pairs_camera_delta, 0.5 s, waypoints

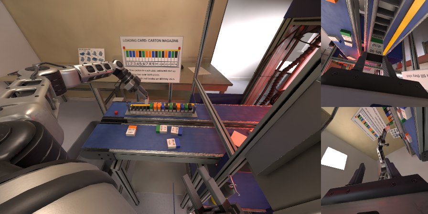R 90 185 285, -41 -74 53, -47 67 58, 57. L -93 -70 640, 64 63 44, 4 -60 80, 43. Base. Head 36 38. Camera 1375, 0 -79 -61

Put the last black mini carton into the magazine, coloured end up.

R: position x=+0 y=+0 z=+0 | L: position x=+2 y=+19 z=+16 rotation rx=+0.8 ry=+0.8 rz=+0.4 grip=-5 | base forward=+0 left=+0 turn_left=+0.0 | head pan=-0.1 tilt=+0.0
